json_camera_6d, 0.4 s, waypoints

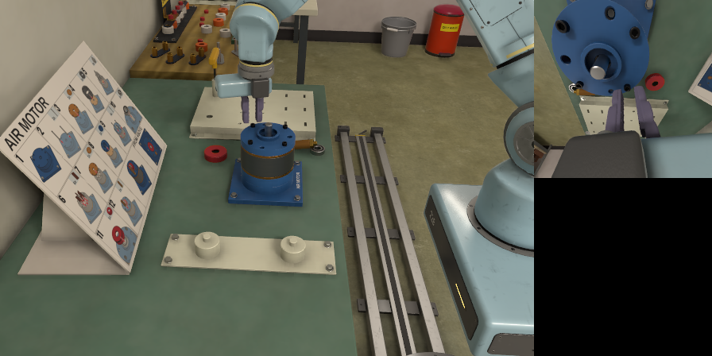R -23 -127 955, -2 81 58, -97 13 -21, 15. Base. Camera 574, 2 -81 -58
{"arm": {"position": [-0.023, -0.127, 0.955], "rotation": [0.241, 0.567, -0.787, -0.970, 0.126, -0.207], "gripper": 0.015}, "base": [0.000, 0.000, 0.000]}

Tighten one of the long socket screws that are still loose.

{"arm": {"position": [-0.027, -0.120, 0.965], "rotation": [0.894, 0.275, -0.354, -0.448, 0.513, -0.732], "gripper": 0.015}, "base": [0.000, 0.000, 0.000]}
